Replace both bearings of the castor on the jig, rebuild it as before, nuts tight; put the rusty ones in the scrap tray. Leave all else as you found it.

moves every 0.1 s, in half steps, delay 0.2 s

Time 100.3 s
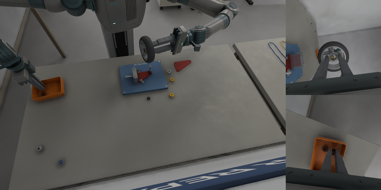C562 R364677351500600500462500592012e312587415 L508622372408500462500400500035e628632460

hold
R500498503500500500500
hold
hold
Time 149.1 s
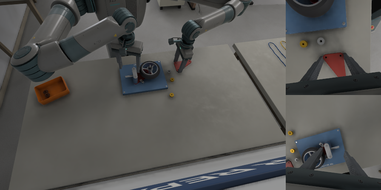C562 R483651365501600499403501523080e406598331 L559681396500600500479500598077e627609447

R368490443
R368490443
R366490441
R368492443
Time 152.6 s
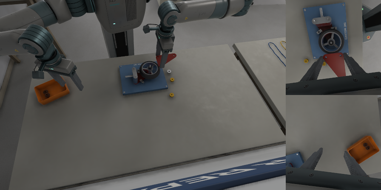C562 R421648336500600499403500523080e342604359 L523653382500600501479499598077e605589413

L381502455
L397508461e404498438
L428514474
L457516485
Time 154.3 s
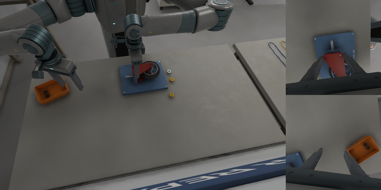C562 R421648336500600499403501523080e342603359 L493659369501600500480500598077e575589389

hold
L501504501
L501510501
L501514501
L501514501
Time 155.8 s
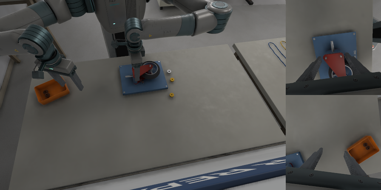C562 R421648336500600499403501523080e342603359 L493662369500600500480500598090e575592389

L529454510500494500500
L560450520500486500460
L599460532500478500460
L629480540500472500460
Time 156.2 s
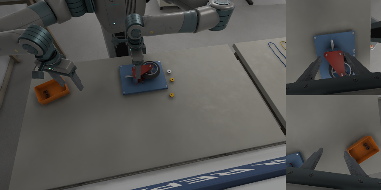C562 R420648336501600499403501523080e342603359 L495657370500600500478500598090e576590390

L643500546500470500489e621504593
L645516544500468500500
L636540542500468500500
L625566539501466499500
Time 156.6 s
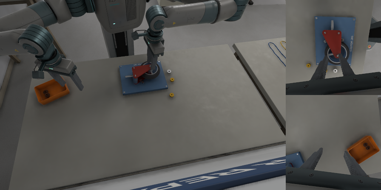C562 R421647336500600499403501523080e342603359 L517654376500600500462500593040e594588403

L605584534501468499500
L583586528501468499500
L556570519500472500500
L534550513500478500500
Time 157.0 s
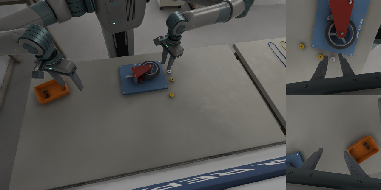C562 R421647336500600499403501523080e342603359 L538666383500600500445500583040e612595420

L517526508499486499500
L507510504
hold
hold
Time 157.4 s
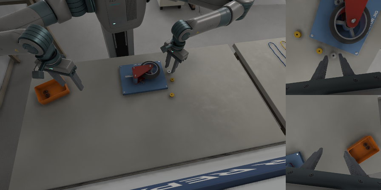C562 R421647336500600499403501523080e342603359 L544674385500600500435500576040e617602427

L499506501
L499514501
L499522501501500501500
L500526503e496512496
L500524503
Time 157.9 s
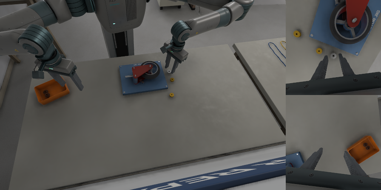C562 R421648336500600499403501523080e342603359 L544676385500600500434501575040e617603427

L501520501
L501510501
L501506501
hold
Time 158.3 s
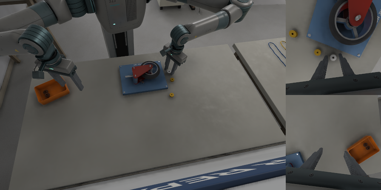C562 R421648336500600499403501523080e342604359 L544680385500600500434500575040e617605427

hold
hold
L499498501500500500460
hold
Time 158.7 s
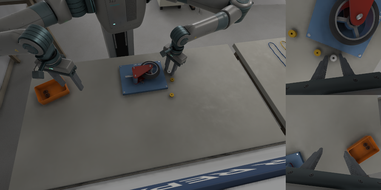C562 R421647336500600499403501523080e342604359 L544681385500600500434500575040e617605427

hold
hold
hold
hold
L500488503500496500500
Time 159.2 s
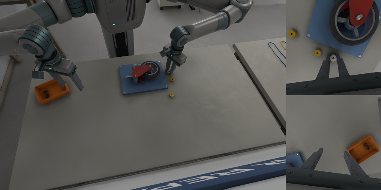C562 R421648336500600499403501523080e342604359 L544681385500600500434500575023e617605427

L499472501500488500500
L492446500499460499500
L479424499499430499500
L455406496500406500500
L430398490501396501500e450422445
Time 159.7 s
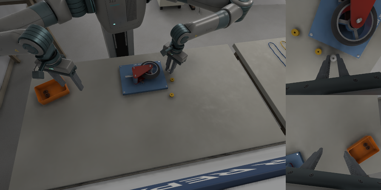C562 R421648336500600499403500523080e342604359 L543677385500600500428500570023e617603427

L408406488501390501500
L393420486500388500500
L392450487500388500500
L403474487500392500500
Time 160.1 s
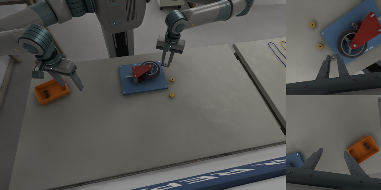C562 R421647336500600499403500523080e342603359 L533660383500600500402500517023e609590418

L430500493500402503500
L457512496500418503500
L483514501499446501500
L494506500499474501500
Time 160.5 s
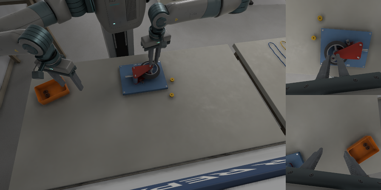C562 R420648336500600499403501523080e342603359 L516654380501600501411501454023e595581406

hold
L500498503
hold
hold
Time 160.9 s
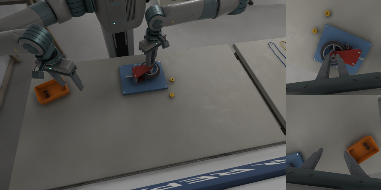C562 R421647336500600499403501523080e342603359 L513656379500600500425500434023e594581405

hold
hold
L503498503
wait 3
L500506503
L500512503
L500516506
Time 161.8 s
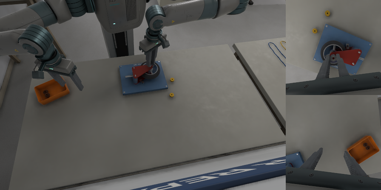C562 R421648336500600499403501523080e342603359 L513656380500600500424500435023e594581405

L502516504
hold
hold
hold
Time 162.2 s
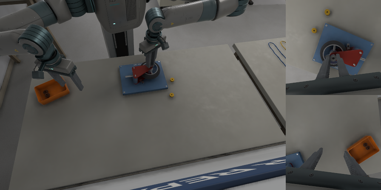C562 R421648336500600499403501523080e342603359 L513659380500600500424500435023e594583404

L500502503500546500500e500506497
L500502503500592500500
L500502503500628500500
L500502503500636500500
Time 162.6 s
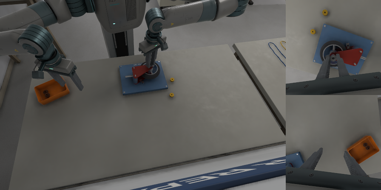C562 R421648336500600499403501523080e342603359 L513659380500600500416500445023e594583404

L500502503500638500500
L500502503500640500500e500524494
L500502503500640500500
L500502503500632500510
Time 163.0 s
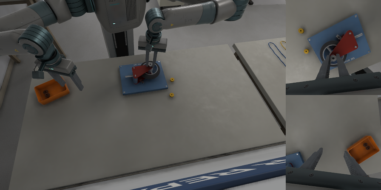C562 R421648336500600499403501523080e342603359 L513659380500600500403500522023e595587403

L500502503500592500505
L501502501499548501500
L501498501
L504498504
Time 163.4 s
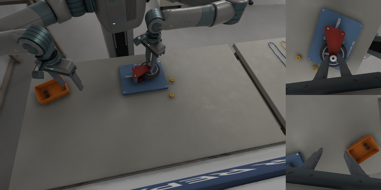C562 R421648336500600499403501523080e342603359 L513660380500600500440500580028e595591403

L519500515
L534502526
L524502527
L499500516
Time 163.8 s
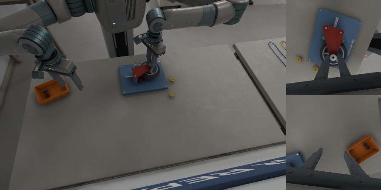C562 R420648336500600499403501523080e342603359 L515660381500600500442500581028e596592403

L459498489
L436498463
L448498460
L488498475500502500500
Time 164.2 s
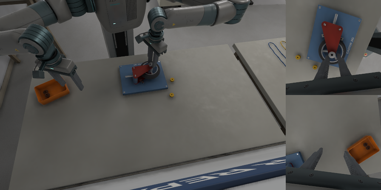C562 R421647336500600499403500523080e342603359 L514660381500600500442500581028e597592405

L540498507
L571498536
L553498543e548496542
L512498531
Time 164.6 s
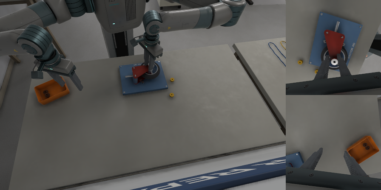C562 R420648336501600499403501523080e342603359 L512660378500600500442500582028e593592401

L459498497
L431498469
L449498461
L489498476
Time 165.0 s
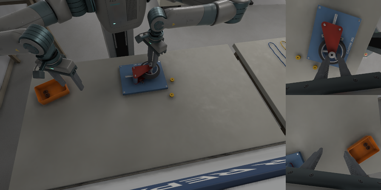C562 R421647336500600499403500523080e342603359 L514660381501600499442501581029e597591404

R500496506500500500500 L541498508
R504496504 L569498534
L551500542
L512498528
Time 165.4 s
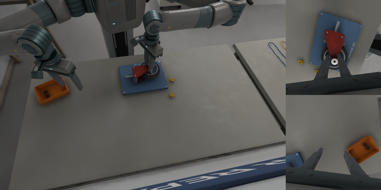C562 R420648337501600500403501523080e342603359 L512660379500600500442500582029e593591401

L462498497
L432498470
L450498462
L489498476
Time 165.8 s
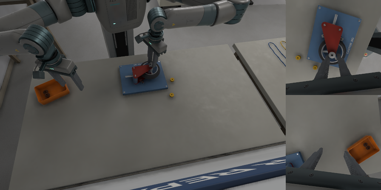C562 R421648336500600500403500523080e342603359 L514660381500600499442501581029e597592404

L541498508
L571498536
L553498543e548498542
L512498528
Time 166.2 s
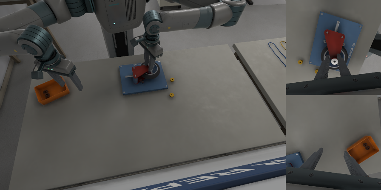C562 R420648336501600500403501523080e342603359 L512660379500600500442500582029e593592401

L460498496
L431500469
L450498462
L489498476
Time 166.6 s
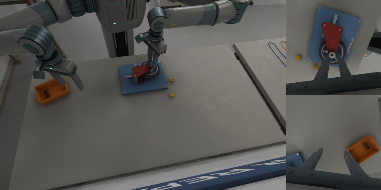C562 R421648336500600500403500523080e342603359 L514660381500600499442501581028e597591404

L541498508
L571500536
L553500543
L514498529
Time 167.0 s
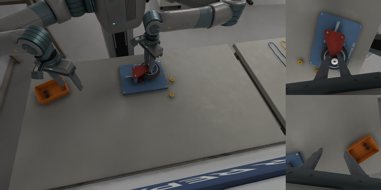C562 R420648336501600500403501523080e342603359 L512660379500600500442500582029e593592401

L460498496
L432498470
L458498466
L499498483
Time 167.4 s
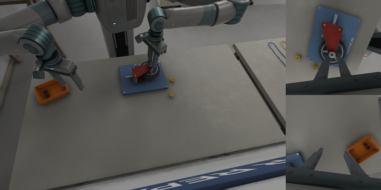C562 R421648336500600500403500523080e342603359 L514660381500600499442501581028e597592404

L541498508e539502531
L556498528e553500543
L537498531
L502498521
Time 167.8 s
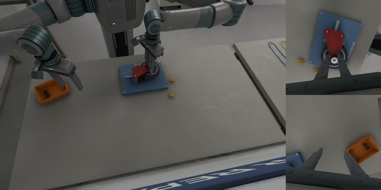C562 R420648337501600500403501523080e342603359 L513660379500600500442500582028e594592401

L463500499
L445500479
L466498474
L501498484
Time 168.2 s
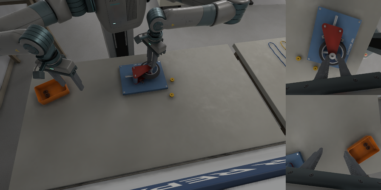C562 R421648336500600500403500523080e342603358 L514660381500600499442501581028e596591404

L538498506
L556498525
L550498525
hold
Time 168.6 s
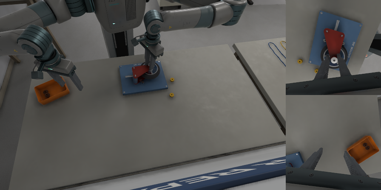C562 R420648336501600500403501524080e342603359 L513660379500600500442500582028e594592401

L517500502
hold
L507500498
L506500500
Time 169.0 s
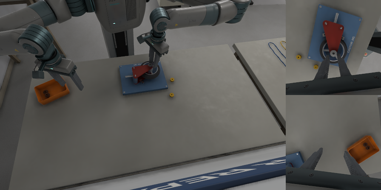C562 R421647337500600500403500523080e342603358 L517660382499600500443499582028e599592406

L492500503
L475500507
L454500493
L447498481
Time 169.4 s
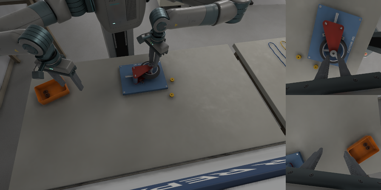C562 R421648336500600500403500523080e342603358 L517660382499600500442500582028e599592406

L471498484
L501498499
L519498509
L519500509
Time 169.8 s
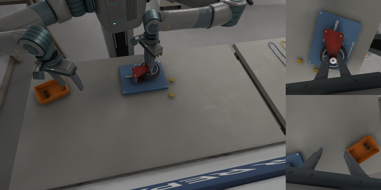C562 R421648336500600500403500523080e342603358 L511660379501600500442501581028e592591400

hold
hold
L501498501
L500498503500500500473
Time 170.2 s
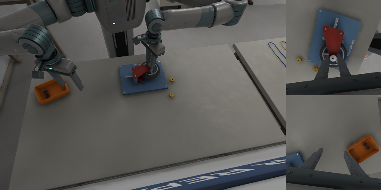C562 R421647337500600500403500523080e342603359 L513660380500600500442500582028e595592402

hold
hold
hold
L503498503500524500500
L503498503500570500500e500506500
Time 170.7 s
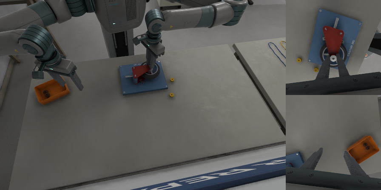C562 R421648336500600500403500523080e342603359 L513660380500600500442500582023e595592402

L501498501500610500500
L501498501500634500500
L500498503500644500500
L500498503500644500500
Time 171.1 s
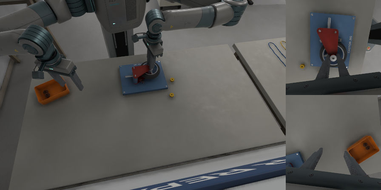C562 R421648336500600500403500523080e342603359 L513660380500600500469500595024e595593402

L500498503500642500500
L500498503499642501500e497518497
L500498503499620501500
L500498503499574501500
